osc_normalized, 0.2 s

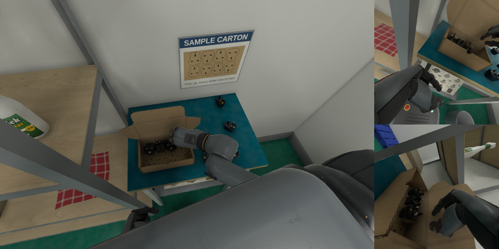R 425 -101 911, 66 3 -75, 35 87 34, 5, tips 17 31 124, 25 61 125, 6 44 75, -13 40 66. L 188 69 819, -6 -83 -55, -85 -24 47, 4, tips 17 -32 123, 25 -61 125, 6 -44 75, -13 -40 67. Base. Head -21 57. Camera 115 -23 1492, 51 -19 -84, -35 -94 0

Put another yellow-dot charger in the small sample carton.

[-0.104, -0.155, 0.039, -0.059, 0.091, 0.232, 0.90, 0.000, 0.000, 0.000, 0.000, 0.000, 0.000, 0.000, 0.000, 0.000, 0.000, 0.000, 0.000, 0.000, 0.000, 0.000, 0.000, 0.000, 0.000, 0.91, 0.000, 0.000, 0.000, 0.000, 0.000, 0.000, 0.000, 0.000, 0.000, 0.000, 0.000, 0.000, 0.000, 0.000, 0.000, 0.000, 0.000]
